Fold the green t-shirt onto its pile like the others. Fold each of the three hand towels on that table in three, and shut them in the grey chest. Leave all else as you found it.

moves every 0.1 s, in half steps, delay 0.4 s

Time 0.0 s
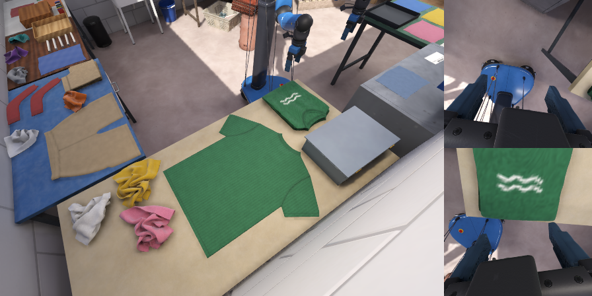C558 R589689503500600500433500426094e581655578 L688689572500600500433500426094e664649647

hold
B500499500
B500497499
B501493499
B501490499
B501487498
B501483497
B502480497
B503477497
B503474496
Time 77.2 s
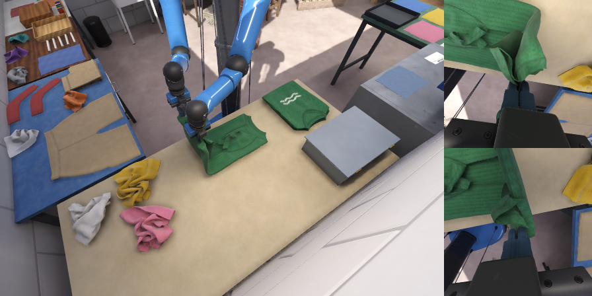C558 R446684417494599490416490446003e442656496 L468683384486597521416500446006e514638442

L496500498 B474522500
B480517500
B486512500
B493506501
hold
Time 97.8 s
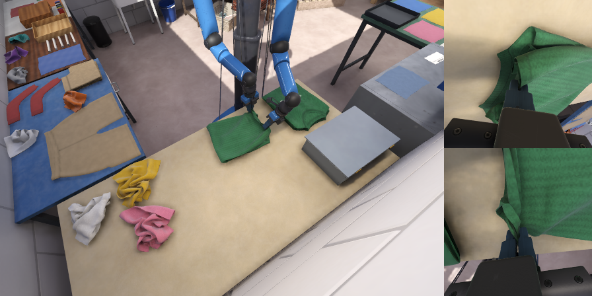C558 R530737463508600499416506446008e478659525 L549737430450587497430458442003e567662507

hold
hold
hold
hold
R500500502500500500507 L502500502500500500512
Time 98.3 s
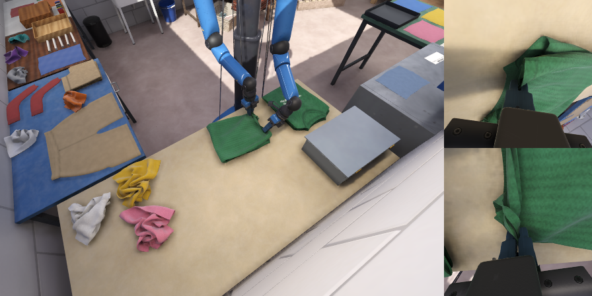C558 R531743463508600499416507446008e479658523 L549743430446584492434452442003e568662507

R500500502500500500522 L504500502500500500527
R500500500 L504498504
L506498504
L506500504
L506500504
R508500505504500494500 L511502509502502496500
R515498509507500487500 L517504515505504492500
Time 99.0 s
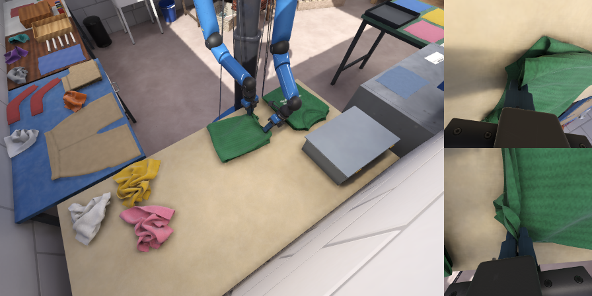C558 R531743464508600499416507446015e479658524 L550743431446584492434452442008e568662507

R517494511511498483500 L523504518509504487500
R515484511514498479500 L525498518511504483500
R507464508 L519472511507504487500
R496446502504500496497 L510448503
R492446499500506500496 L504444500502508496500
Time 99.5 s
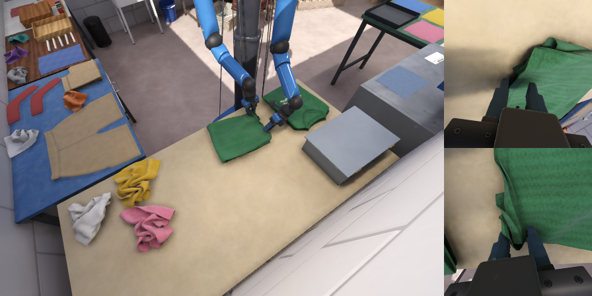C558 R533743465514599503417514446030e479658523 L554743433449586495431456442030e567662508

R486458497500514504500 L500452496501516492500
R477466490501520508500 L489460485499520488500
R469472484501522510500 L478468478499524484497
R461478483499524512500 L470474470499528484500
R456482481499524512500 L461476467499528484500
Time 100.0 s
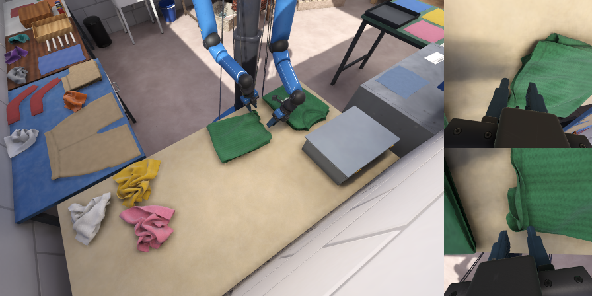C558 R533731466522597508417523449030e475659526 L557733435457590501424465445030e567662510

R454484477499524510500 L455478463499526484500
R452486478499524510500 L451480462499526484500
R452490480501524510500 L451486462499526484500
R454492477501524510500 L453492463499526484500
R458496479499524510500 L455496463495528486497
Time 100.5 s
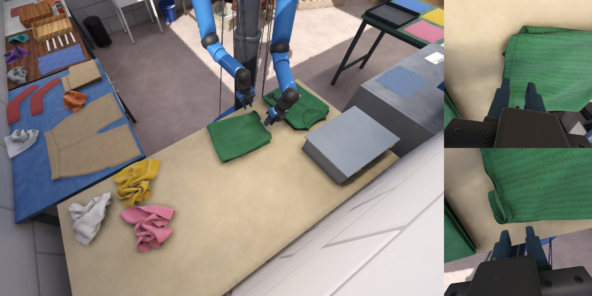C558 R523725461514599503406514468026e473660528 L550725428473596509409477465027e566661501

R460500481499526508500 L455498465491528491500
R459500483500526506500 L453500465489526493500
R459500483500526506500 L451500464487526493500
R459502483500526506500 L449502462487528493500
R461504483500526504500 L451504464489526493500
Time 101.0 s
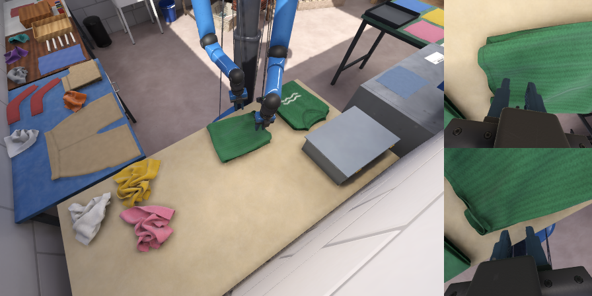C558 R511723455506600500401506491026e472660527 L536723417490599511401491491026e560658488

R467504484498522504500 L460504469492520495500
R475504490498514504500 L468502478494516496500
R488502497500506502500 L483500489496508498500
R498500500
hold
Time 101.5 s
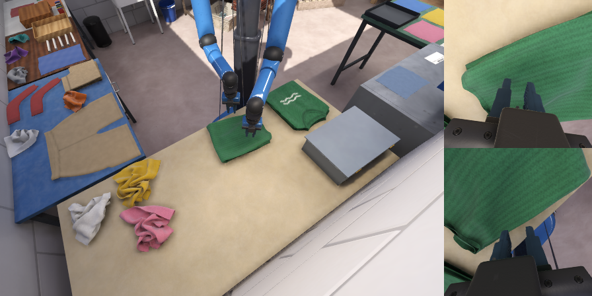C558 R500723451501600500401501516026e470660525 L523723407498600502401498516024e553655479

hold
R506524496500500500496 L500526496
R509550491500500500494 L497550492500500500496
R511560489 L497560490
R509554489 L497554488
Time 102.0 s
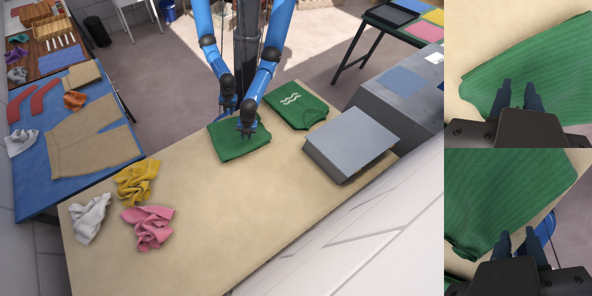C558 R497724450500600500402500521026e470660525 L520724405500600500402500521024e552654478

R506536496 L498536494
R504518500 L500518500
R502512502 L500512502
R500516502 L500514502
R498518500 L500518502
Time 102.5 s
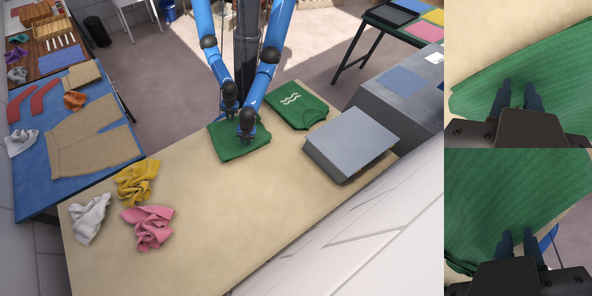C558 R499737447500600500402500521020e472658520 L519737403500600500402500521020e549651472

R498520500 L500520500
R500520498 L500520498
R500518500 L500518498
R500514500 L500514500
R500510500 L500510502
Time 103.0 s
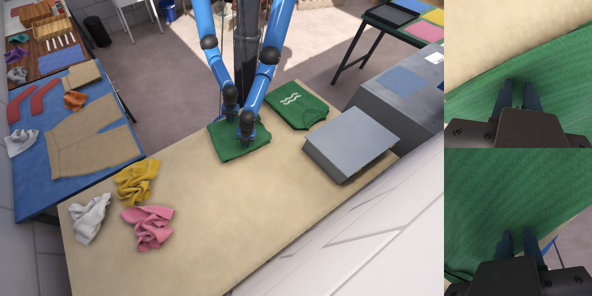C558 R500741448500600500402500521020e473658519 L519741403500600500402500521020e548649470

hold
hold
hold
hold
hold
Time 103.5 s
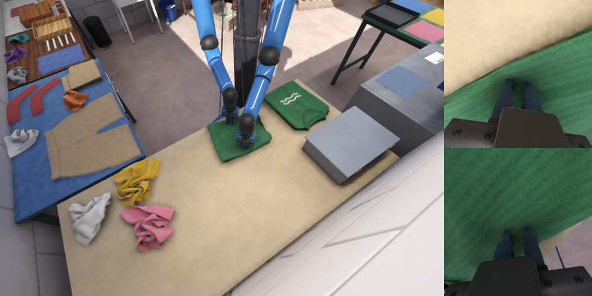C558 R500745447500600500402500521020e474657517 L519745403500600500402500521019e547648467

R500502496500496500500 L506504500500496500500
R497502490500490500500 L512504499500490500500
R493504485500484500500 L520504498500484500500
R491504481500480500500 L526504496502480500500
R492502477500478500500 L528504496502476500500
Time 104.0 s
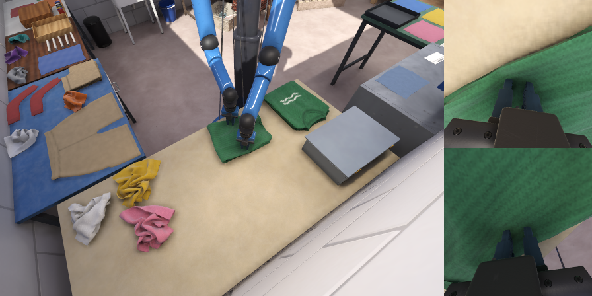C558 R500745447500600500402500520020e474657517 L519745403500600500402500521019e547648467

R492502477500478502500 L528504500500476500500
R490502477500478502500 L526504502500478500500
R490502477500476500500 L524504504500478500500
R492502479500476500500 L523504506502476498500
R492502477500478500500 L523504508502476498500
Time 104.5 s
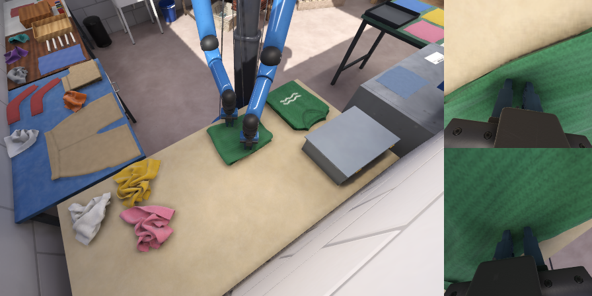C558 R498745442500600500400500503020e474655512 L525745402499600500400499503019e551649468

R492502477500478500500 L523504510500476500500
R492502477500478500500 L521504510500476500500
R492502479500478500500 L521504510502478500500
R492502479500478500500 L521504510502478500500
R493502481500476502500 L519504513502476500500
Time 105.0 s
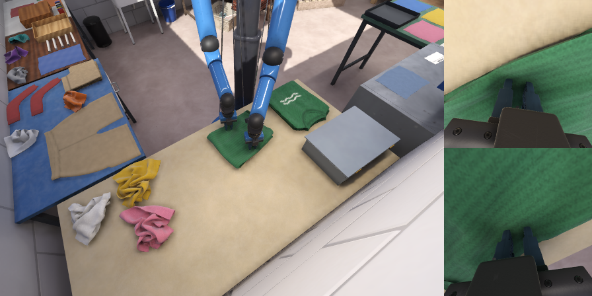C558 R496745436500600500402500482020e475652505 L531745403500600500402499482019e554652472

R493502481500476502500 L517504517502476498500
R494502480500478500500 L515504519500478498500
R495502482500478500500 L514504521500478500500
R493502485500476500500 L512504523502476500500
R493502485500476500500 L510504523502476500500
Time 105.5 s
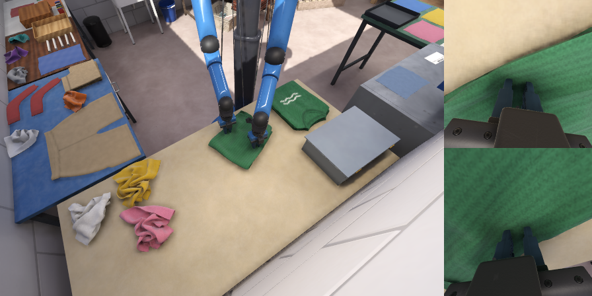C558 R494745431500600500408500461020e476649498 L536745405499600500408499461019e556654476

R493502485498478500500 L510504523500476500500
R493502486500478500500 L508504525502478500500
R495502488500478500500 L506504528502478500500
R495502488500478500500 L504504532502476500500
R495502488500476500500 L502502532500476500500
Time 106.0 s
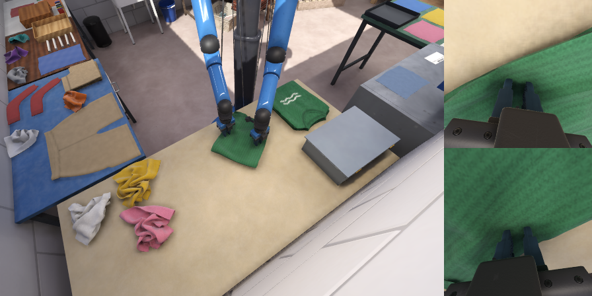C558 R493745427500600500417500444020e476645493 L538745410499600499417499444019e558656481

R493502490500476500500 L503504534500476500500
R494502494500478500500 L501504534502478500500
R496502496500478500500 L499504536502478500500
R496502496500478502500 L497504538502476500500
R496502498500476502500 L495504538502476500500
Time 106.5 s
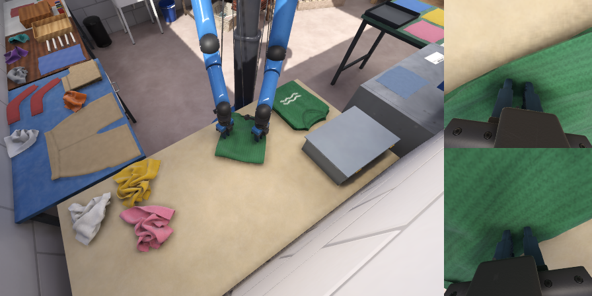C558 R491745423500600500433500426020e477640486 L539745418499600499432499426019e561659491

R496502498500476500500 L493504539502478500500
R496502500500478500500 L493504541502478500500
R496502500500478500500 L491504543500476500500
R496502502500478500500 L491504543500476500500
R498502502500476500500 L489504543502478500500
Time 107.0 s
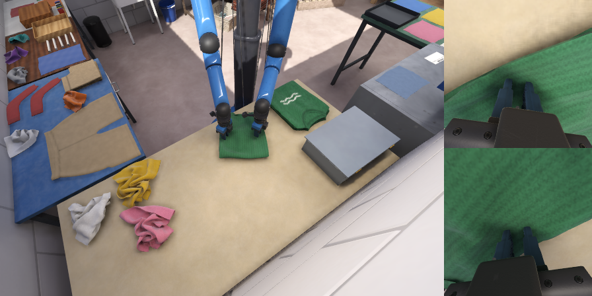C558 R491745422500600500450500413020e477639484 L539745427500600499450499413019e563661500

R498504504500476500500 L487502543502478500500
R498502504500478500500 L487504543502476500500
R498502506500478500500 L487504543502476500500
R499502510500478500500 L485502545502478502500
R501502510500478500500 L485504545502478502500
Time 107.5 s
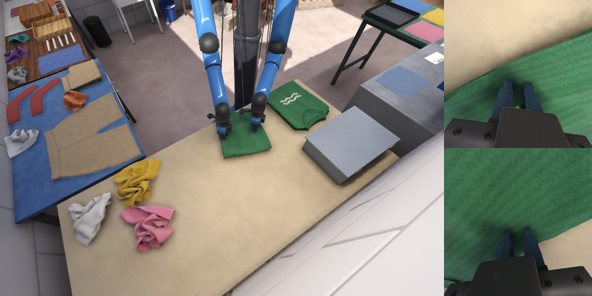C558 R490745422500600500470500405020e476639485 L536745437500600499469499405019e565662509

R501502510500482500500 L487504537500482500500
R501504508500486500500 L490504529500488500500
L495502516502492500500
hold
hold
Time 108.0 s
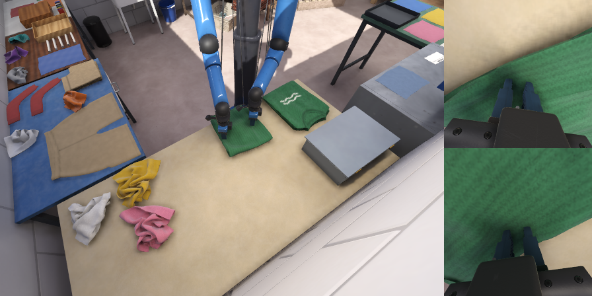C558 R490745423500600499490499401020e476643489 L532745448500600499490499401019e569662516

hold
hold
hold
hold
hold
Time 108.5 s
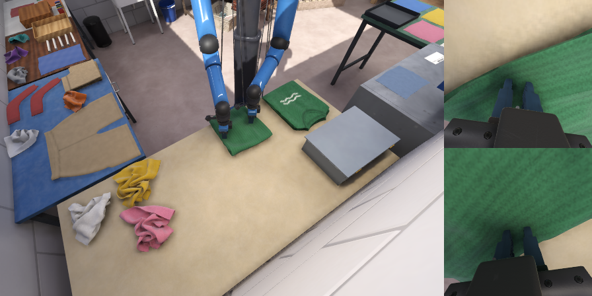C558 R490745424500600499494499400020e476643490 L531745451500600499495499400019e569662516

R498482502 L502484502
R496460502500500500506 L504462500500500500506
R492444507496500502500 L504444496496502500500
R489434509490502503516 L503434492490504503516
R477436518482506503500 L499436484482504503500
R466440525476508504510 L494440476474506504519
R456442531472508504500 L488442469470508504500
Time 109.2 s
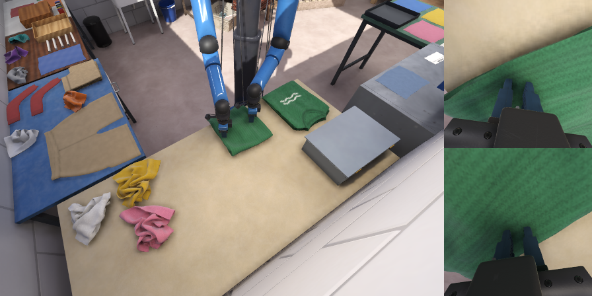C558 R490740424500600499494499400021e474649498 L531740450500600499494499400020e571662519

R449442536468508506510 L481444463468508504510
R447446536468510506500 L475446464468508506500
R450446530468510506510 L471448464468508506510
R458448523468508506500 L469450466470508504500
R463448517468508506509 L468448468468510504510
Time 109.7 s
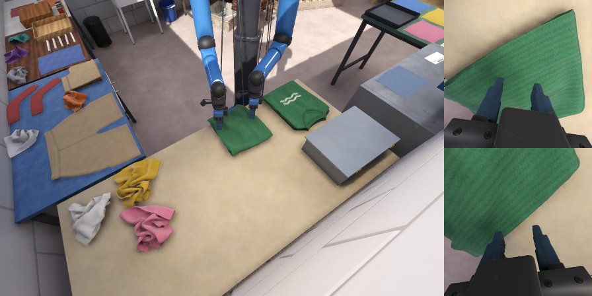C558 R483724429496598481490481402046e469658518 L530724445496598481490481402045e574661524

R467450511468510506500 L466450469468510506500
R469450510468510506510 L461452467468508506509
R473452508468508506500 L455452465468508506500
R474454506468508506505 L451454466468508506505
R480462504472508504500 L458462469474506504500
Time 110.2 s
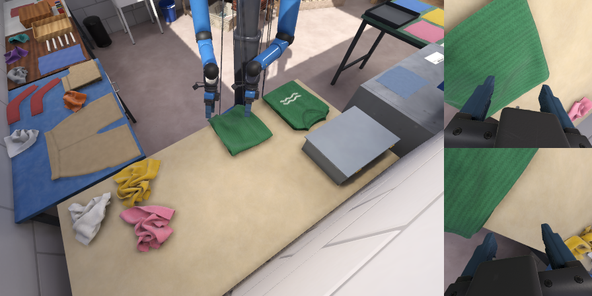C558 R471710436489588454484453413075e464662542 L522710435488588454484452414075e578660526

R486470501478506504500 L468472476480506504500
R492482499488504503500 L481484485488504503500
hold
hold
R500500500
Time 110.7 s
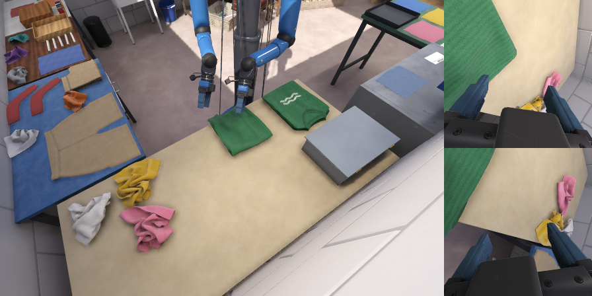C558 R463696438479569431481428433090e461661558 L510696426480570431481428433089e578660523

B500498502
B498495506
B495490512
L498498502 B493486518
B491481523
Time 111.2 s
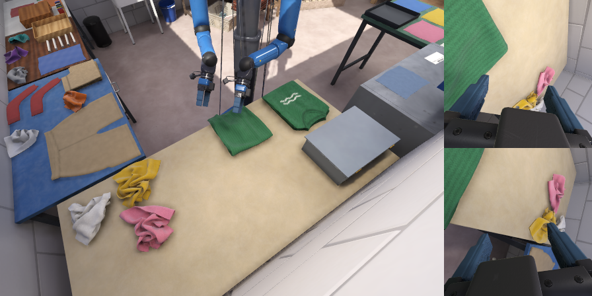C558 R463695438478567429481426436090e461661558 L508695424478567429481426436089e577661523

B489477528
B487473533
B486470538
B485466542
B484463546
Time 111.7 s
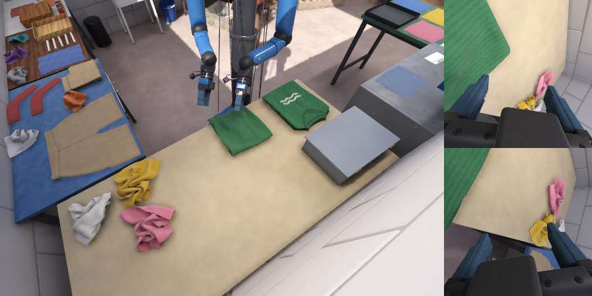C558 R464695440482567428485426435090e453661560 L510695429483567428485426435089e572661534

B483460549
B481458551
B481456554
B480455556
B480454557
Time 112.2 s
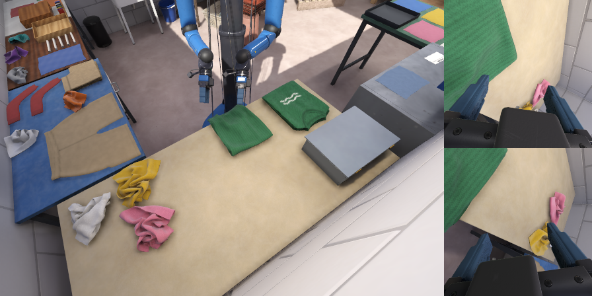C558 R466695445494567426495426433090e435661562 L513695442494567426496426433089e557661555

B480453557
B480453557
B480454556
B480455555
B481456554
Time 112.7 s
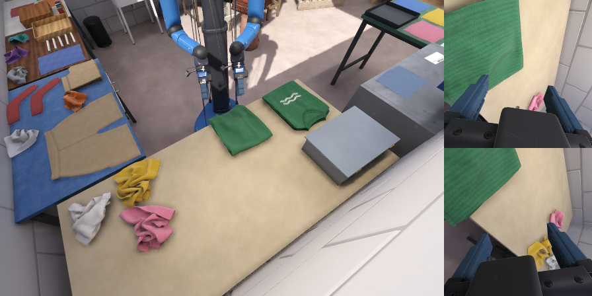C558 R467695452508567426508426434090e417661561 L514695457508567426508426434089e538661575

B482458552
B483460549
B483464545
B485467542
B486470538
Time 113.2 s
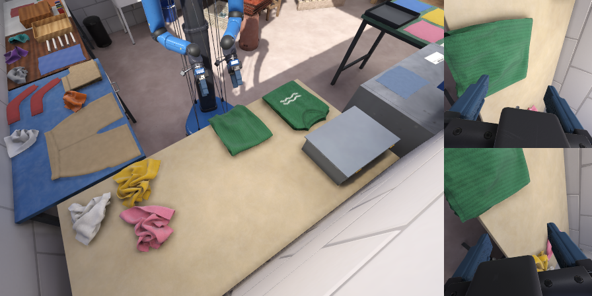C558 R466695459524567430522426437090e394661555 L511695475524567430522426437089e510661595

B488473533
B489478528
B491482522
B493486517
B496491511
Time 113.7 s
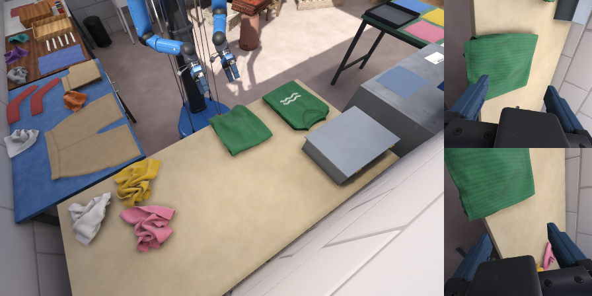C558 R465695465536567435533426442090e376661545 L506695488536567435533426442089e481661607

B498496506
hold
hold
hold
hold
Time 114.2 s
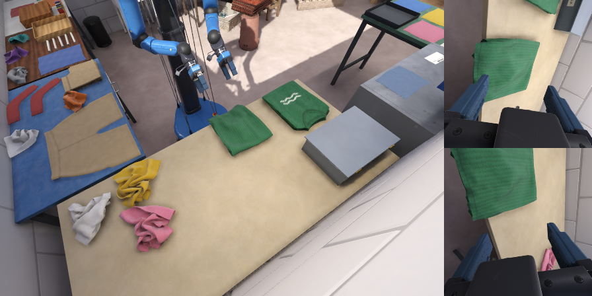C558 R464695467541567438537426444090e371661542 L504695493541567438537426444089e473661609

hold
R498500500 L498500500
R500508500e500510500 L500508500e500510500
R500524500e500524500 L502524500e500524500
R502538500e500536500 L502538500e500536500
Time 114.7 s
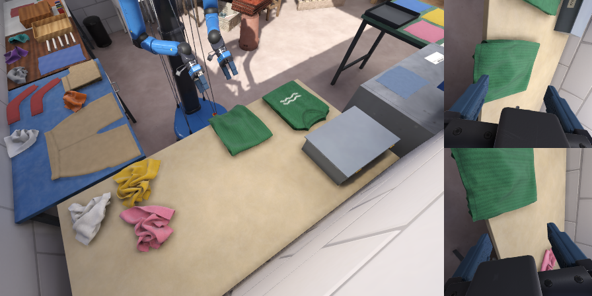C558 R465695467541567438537426444090e371661542 L504695493541567438537426444089e472661609

R502548500e500540500 L500548500e500540500
R500550500e500542500 L498550500e500540500
R498542500e500540500 L498542500e500540500
R498540500e500540500 L500540500e500540500
R500538500e500540500 L500538500e500540500
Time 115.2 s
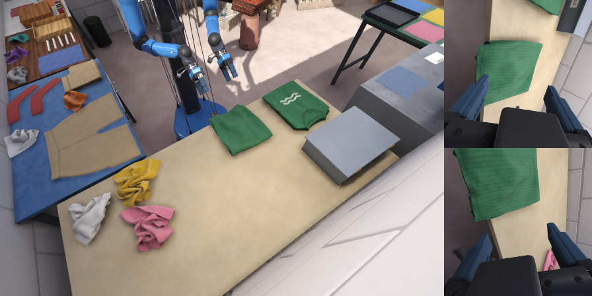C558 R464702467541567438537426444090e371667542 L504702493541567438537426444089e472667609

R500538500e500540500 L500538502e500540500
R500540500e500540500 L500540500e500540500
R500540500e500540500 L500540500e500540500
R500532500e500540500 L500532500e500540500
R500520500e500536500 L500520500e500536500
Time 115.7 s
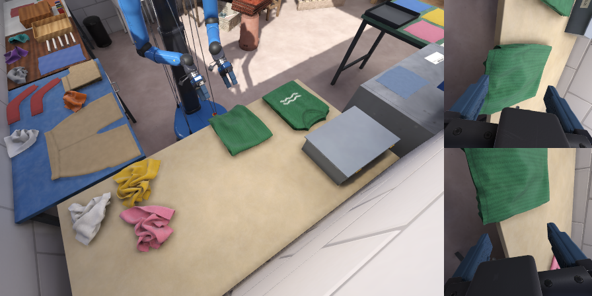C558 R464713467541567438537426444090e371676542 L504713493541567438537426444089e472676609

hold
L500500500
hold
hold
hold
